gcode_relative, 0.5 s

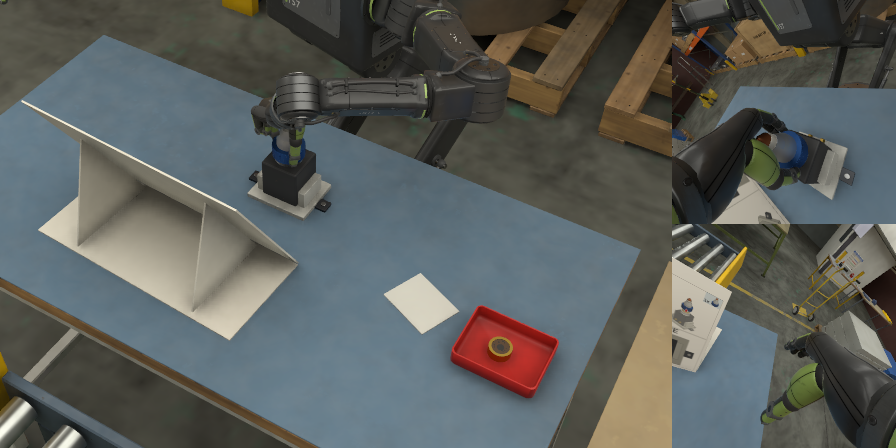R 581 -179 1191, 0 0 -100, 100 0 0, 96, tips 15 -12 123, 21 106 124, 4 106 125, -13 107 122, -28 104 102. L 393 240 974, 0 0 -100, 42 91 0, 51, tips 15 -13 124, 24 -80 125, 6 -78 125, -10 -43 56, -22 -41 51. Base. Camera 1202 1122 2069, -50 -46 -73, -70 71 2

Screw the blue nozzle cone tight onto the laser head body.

T1 G91 G1 X-0.1 Y-0.7 Z0.0
T2 G91 G1 X-2.5 Y-1.6 Z0.0 A-0.1 B-0.4 C-43.0 S36.1
T2 M100 (thumb) -0.7 1.4 0.8
